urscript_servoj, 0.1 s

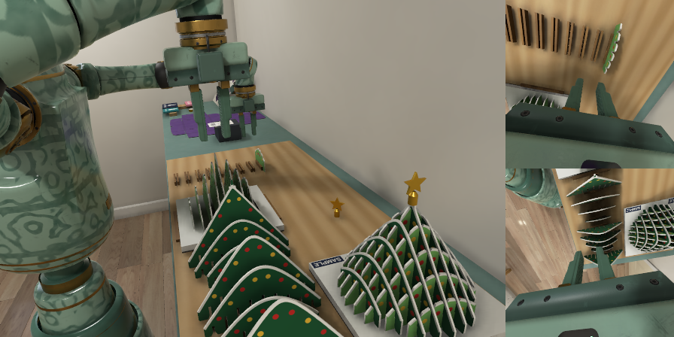R joints 141 67 -112 107 -115 130 -99, 404 -360 338, -1 1 -100, 100 3 -1, 24. L joints 92 30 -83 71 123 -114 -12, 583 210 161, 0 0 -100, 100 0 0, 24. Torso joints 345. Base. Camera 347 -852 472, 20 90 -38, 97 -25 -8
servoj([2.4542, 1.1699, -1.9488, 1.8748, -2.0062, 2.2704, -1.7297]) # right
rq_move(200) # right
servoj([1.6066, 0.5286, -1.4480, 1.2342, 2.1410, -1.9900, -0.2123]) # left
rq_move(199) # left
set_torso([0.345])
set_base([0.000, 0.000, 0.0000])

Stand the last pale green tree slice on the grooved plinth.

servoj([1.5589, 0.4927, -1.4077, 1.0385, 2.0556, -1.9494, -0.3978]) # left
